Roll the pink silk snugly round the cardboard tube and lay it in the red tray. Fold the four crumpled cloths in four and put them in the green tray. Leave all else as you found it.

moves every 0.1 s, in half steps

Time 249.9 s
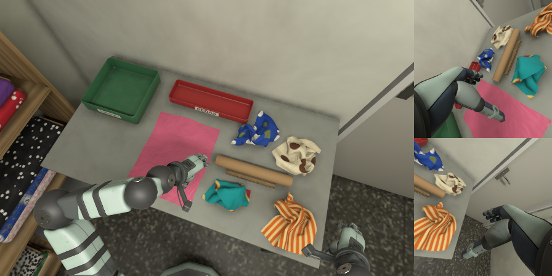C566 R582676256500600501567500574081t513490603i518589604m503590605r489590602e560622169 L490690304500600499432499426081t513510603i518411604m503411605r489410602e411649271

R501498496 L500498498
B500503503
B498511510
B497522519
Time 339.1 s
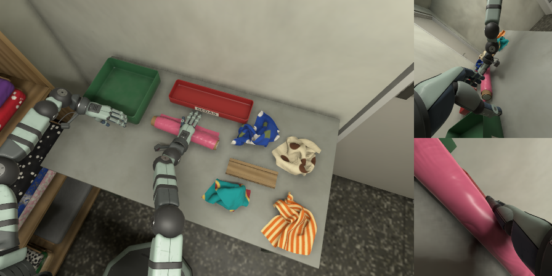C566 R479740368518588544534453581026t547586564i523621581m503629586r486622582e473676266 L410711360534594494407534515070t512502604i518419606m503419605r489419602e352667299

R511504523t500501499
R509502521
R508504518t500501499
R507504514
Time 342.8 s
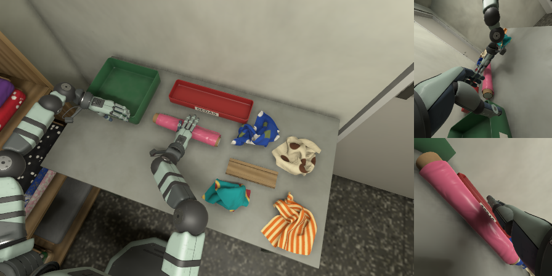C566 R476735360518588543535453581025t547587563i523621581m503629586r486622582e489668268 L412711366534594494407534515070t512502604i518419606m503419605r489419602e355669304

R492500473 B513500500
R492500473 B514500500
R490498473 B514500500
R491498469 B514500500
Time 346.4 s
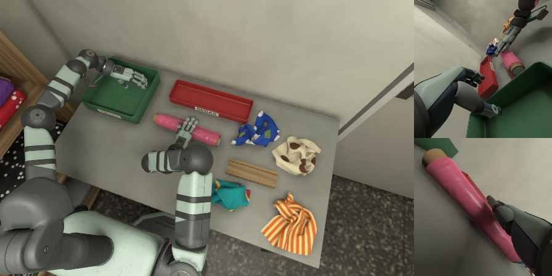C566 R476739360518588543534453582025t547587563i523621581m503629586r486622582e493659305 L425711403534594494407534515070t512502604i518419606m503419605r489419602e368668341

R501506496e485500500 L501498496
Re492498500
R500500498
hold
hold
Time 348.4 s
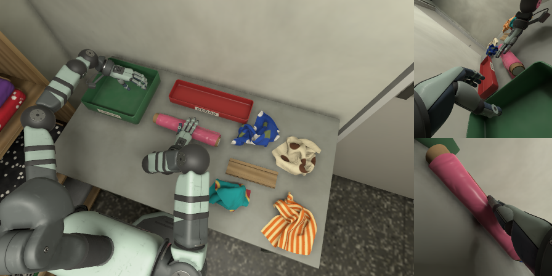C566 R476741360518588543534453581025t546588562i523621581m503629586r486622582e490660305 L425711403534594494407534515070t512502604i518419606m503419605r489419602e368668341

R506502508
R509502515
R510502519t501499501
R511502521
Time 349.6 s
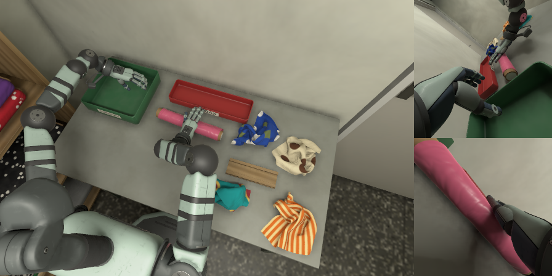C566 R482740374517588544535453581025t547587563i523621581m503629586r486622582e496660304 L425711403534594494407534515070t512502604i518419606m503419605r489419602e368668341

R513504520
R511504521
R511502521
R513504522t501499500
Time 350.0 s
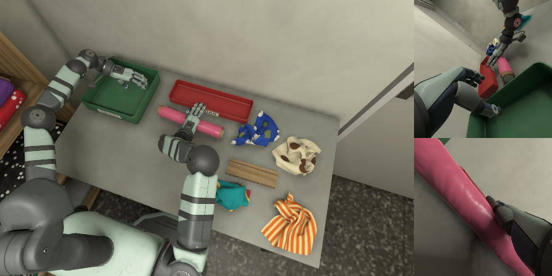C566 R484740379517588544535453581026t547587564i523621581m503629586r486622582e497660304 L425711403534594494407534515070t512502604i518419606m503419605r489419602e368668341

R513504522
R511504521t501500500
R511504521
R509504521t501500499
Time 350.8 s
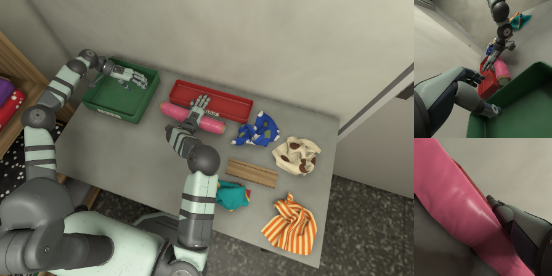C566 R488740389517589543535454582025t548587562i523621581m503629586r486622582e497662305 L425711403534594494407534515070t512502604i518419606m503419605r489419602e368668341

R504500507
Rt499500500
hold
hold
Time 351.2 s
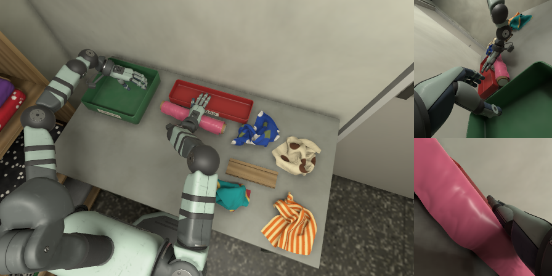C566 R489740390518589543535454582025t546587562i523621581m503629586r486622582e497663305 L425711403534594494407534515070t512502604i518419606m503419605r489419602e368668341

hold
R501490496
R500476494
R499460489
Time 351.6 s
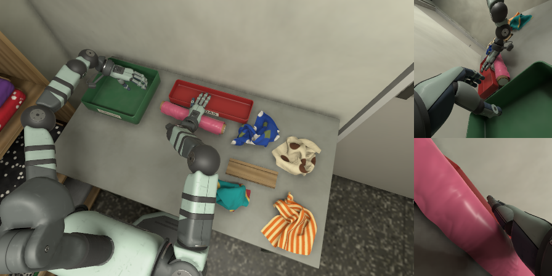C566 R489739390517589543534454582025t546587562i523621581m503629586r486622582e497661305 L425711403534594494407534515070t512502604i518419606m503419605r489419602e368668341

R496450484500500500500
R493450480496500501500
R490452475493500502500
R489454470493502502500
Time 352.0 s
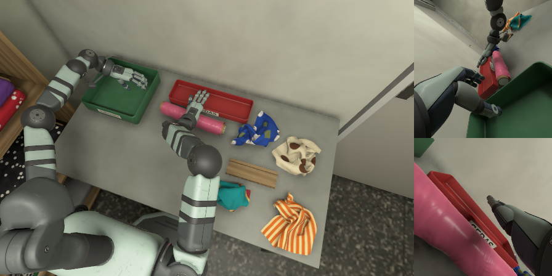C566 R487728386517590541535456583025t546587562i523621581m503629586r486622582e498652301 L425711403534594494407534515070t512502604i518419606m503419605r489419602e368668341

R487456470493502502500
R487458470493500502500
R490462473495500503500
R493472480495500503500
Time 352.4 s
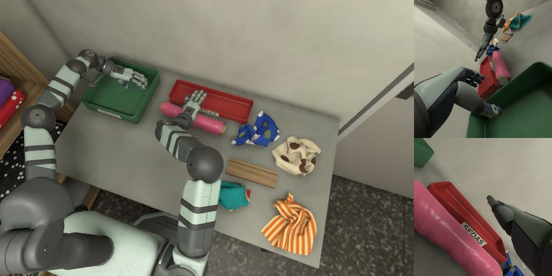C566 R484719380515592537536460584025t546587562i523621581m503629586r486622582e499645296 L425711403534594494407534515070t512502604i518419606m503419605r489419602e368668341

R495482486
hold
R501498496
hold
hold
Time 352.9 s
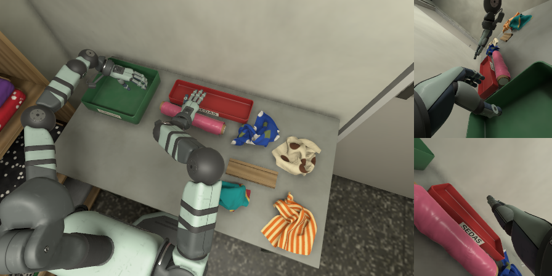C566 R483717378515592535536462585025t546587562i523621581m503629586r486622582e499643295 L425711403534594494407534515070t512502604i518419606m503419605r489419602e368668341

hold
hold
hold
R503498497
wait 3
Rt503498501i499498502
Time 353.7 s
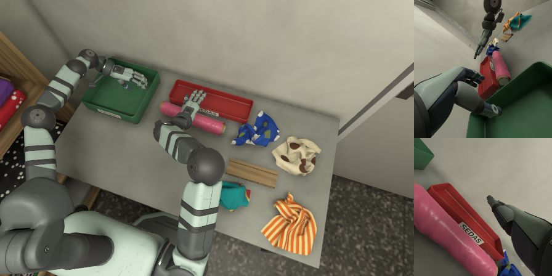C566 R484717378515592535536462585025t547587562i523621581m503629586r486622582e499643295 L425711403534594494407534515070t512502604i518419606m503419605r489419602e368668341

Rt516484510i498492509m500494505r500498502
Rt518460525i497482516m500486512r501491508
Rt500437537i496475518m500474516r502485513
Rt464425533i497477514m500469513r503479515
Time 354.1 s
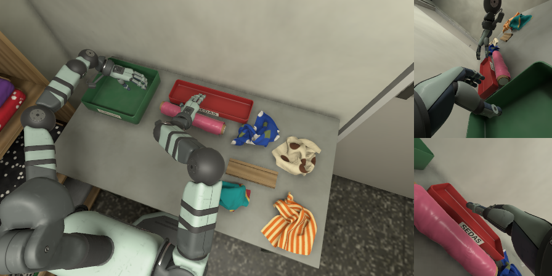C566 R484717378515592535536462585052t561540593i519599599m503608601r487610592e499643295 L425711403534594494407534515070t512502604i518419606m503419605r489419602e368668341

Rt454440518m500477508r503479512
Ri499493503m500487502r502484507
Rt484482497m500495501r501491503
Rt492492498
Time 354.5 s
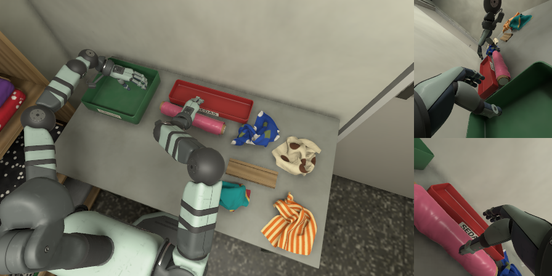C566 R484717378515592535536462585081t518491604i518589604m504590605r490591602e499643295 L425711403534594494407534515070t512502604i518419606m503419605r489419602e368668341

Rt493496499
hold
hold
R500506498t499501500r500499500
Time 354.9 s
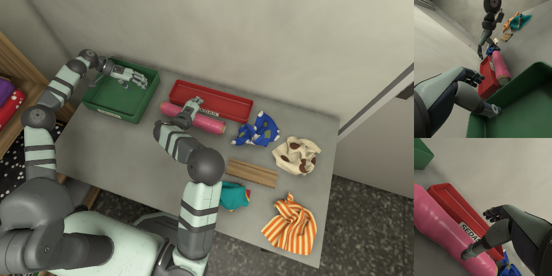C566 R484717378515592535536462585081t513489603i518589604m504590605r490590602e499643295 L425711403534594494407534515070t512502604i518419606m503419605r489419602e368668341

R499516498500502500500t500502501i500499501m500499500r500498500
R499524498
R497530497i500498501m500498500r500498500
R496532499500502502500m500498500
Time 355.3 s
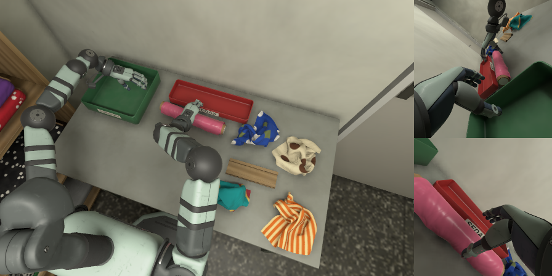C566 R483722378515593535537462585081t513491604i518588605m504589605r490588602e498646297 L425711403534594494407534515070t512502604i518419606m503419605r489419602e368668341

R498532500t500502501i500498501m500497500r500498500
R500532498m500498500
R500532498
R500522500t500504501i500499500
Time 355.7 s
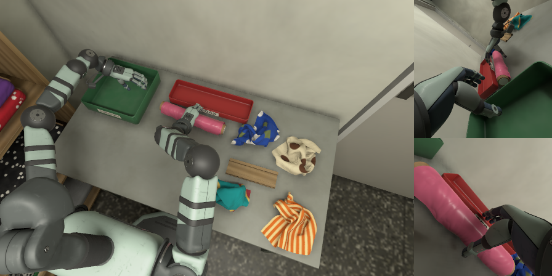C566 R483729379515593534538463585080t513493604i517586605m504586605r490586602e497650300 L425711403534594494407534515070t512502604i518419606m503419605r489419602e368668341

R500514498t499500500
Rt500499500
hold
R500498498
hold
Rt500502500i500498500m500498500r500499500
R500500498t500502501m500499500r500497500
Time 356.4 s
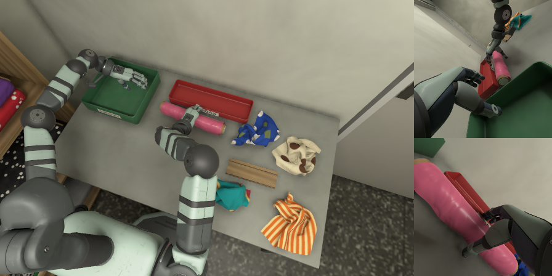C566 R483731379515593534538463585079t513494604i517585605m504585605r490586602e496651301 L425711403534594494407534515070t512502604i518419606m503419605r489419602e368668341

R502502499t500507501i500496501m500498500r500495500
Rt500502500i500498500m500497500r500498500
Rt500503500i500496500m500495500r500496500
R500500498t500502499m500495500r500496500
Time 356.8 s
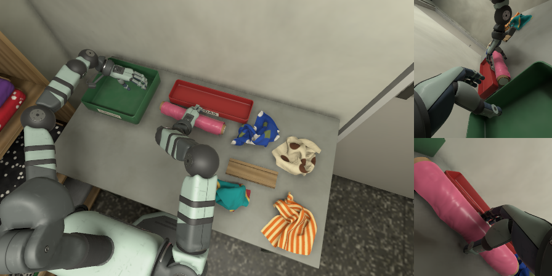C566 R483732379515593534538463585070t513498605i517580606m504582605r490582602e496652301 L425711403534594494407534515070t512502604i518419606m503419605r489419602e368668341

R500502498t500503500i500496500m500495500r500495500
Rt500503500i500496500m500495500r500495500
Rt500501500i501500500m499500500
Rt500506500i500499500m500499500
Rt500500499m500499500
Rt500499500i500501500m500499500
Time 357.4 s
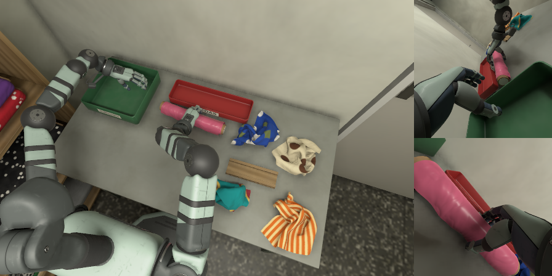C566 R483732379515593534538463585060t513504605i518577606m503577605r490575602e496652301 L425711403534594494407534515070t512502604i518419606m503419605r489419602e368668341

Rt500504500i500497500m500498500
Rt500501500i500499500
Rt500503500m500499500
Rt500499500i500499500
Rt500501500i500499500m500498500r500498500
Ri500501500m500499500r500497500
Rt500506500i500499500m500499500
Rt500501500i500499500m500499500
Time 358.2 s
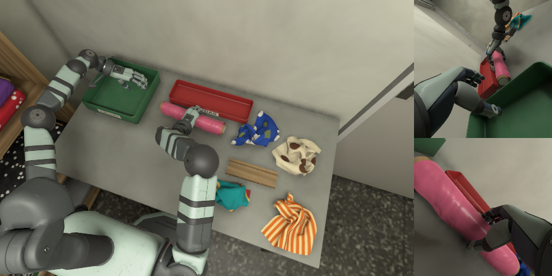C566 R483732379515593534538463585055t513507605i518575606m503574605r490573602e496652301 L425711403534594494407534515070t512502604i518419606m503419605r489419602e368668341

Rt500501500i500501500
Rt500505500i500497500m500497500
Rt500501500i500499500m500498500r500498500
Rt500501500i500496500m500496500r500497500
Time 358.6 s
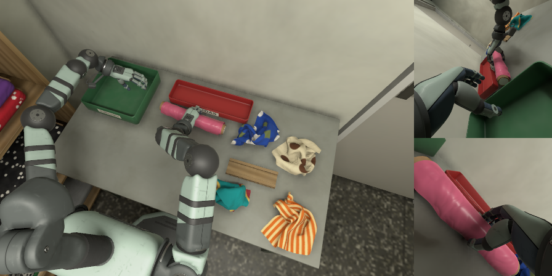C566 R483732379515593534538463585050t513510605i517573606m503571605r490571602e496652301 L425711403534594494407534515070t512502604i518419606m503419605r489419602e368668341

Rt499500500i500501500m500499500r500497500
Rt500506500i500498500m500499500r500496500
Rt500511499i500495500m500498500
Rt501513498i500493499m500496499
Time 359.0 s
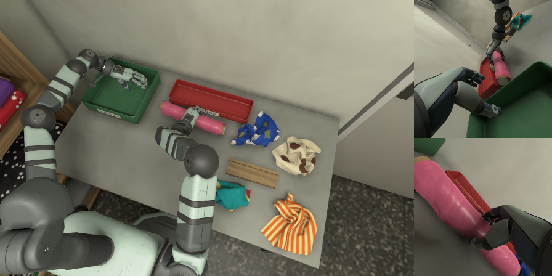C566 R483732379515593534538463585045t513513605i517570606m503570605r490569602e496652301 L425711403534594494407534515070t512502604i518419606m503419605r489419602e368668341

Rt500512498i500494499m500495499r500496500
Rt500513498i500493499r500495500
Ri500493500
Rm500495500r500498500
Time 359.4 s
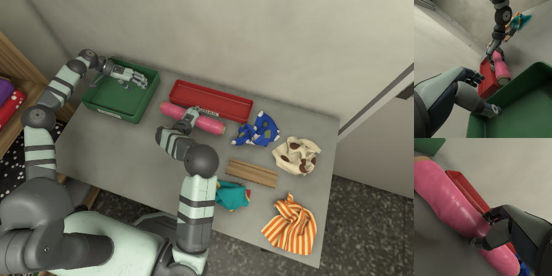C566 R483732379515593534538463585044t513513605i518570605m503569605r490569602e496652301 L425711403534594494407534515070t512502604i518419606m503419605r489419602e368668341

Rt499500500i500500501m500499500r500500499
hold
Rt500506500i500497500m500498500r500499500
Rt500511498i500494499m500497499
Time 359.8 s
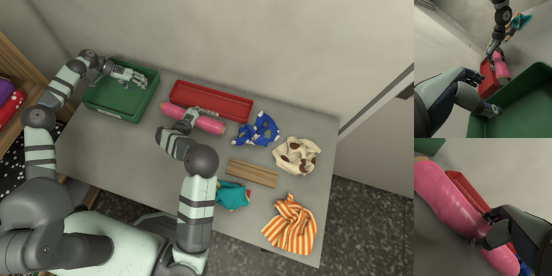C566 R483732379515593534538463585044t513512605i517570606m503569605r490569602e496652301 L425711403534594494407534515070t512502604i518419606m503419605r489419602e368668341

Rt501514498i500492499m500496499r500498500
hold
hold
hold
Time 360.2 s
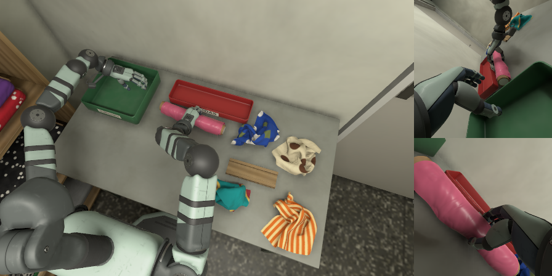C566 R483732379515593534538463585044t513513605i518569605m503569605r490569602e496652301 L425711403534594494407534515070t512502604i518419606m503419605r489419602e368668341

R502490499498500501500
R502480499495500503500
R502468499493498502500
R504460499491498504500e518482488
